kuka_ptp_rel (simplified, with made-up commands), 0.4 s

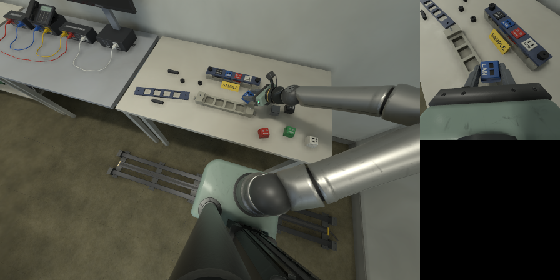R joints 59 53 66 130 -1 4 106, 501 114 101, 37 66 -65, 88 -48 1, 44. Torso joints 502. Base. Camera -14 166 688, 35 11 -93, 29 -96 0

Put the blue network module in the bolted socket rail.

PTP_REL {A1 -12.34, A2 3.50, A3 0.64, A4 -5.80, A5 -8.23, A6 8.77, A7 2.43}
GRIP(33.9)
